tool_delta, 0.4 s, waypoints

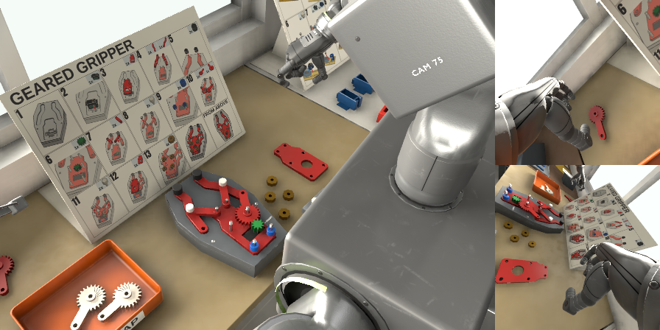R 118 549 759, 0 100 0, -98 0 -22, 32, tips 13 9 92, 13 70 92, 5 36 62, -9 34 55, -18 33 50. L -410 604 399, 0 100 0, 67 0 -74, 35, tips 13 -7 93, 13 -72 94, 5 -37 62, -8 -34 56, -18 -33 50. Base. Camera 701, 1 72 69, 100 -1 0

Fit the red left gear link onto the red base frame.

R500500500500500500501t500500500i500500500m500501499r500500499l501500499 L497483548500500446501t500500500i500500500m500500500r500499499l500500500
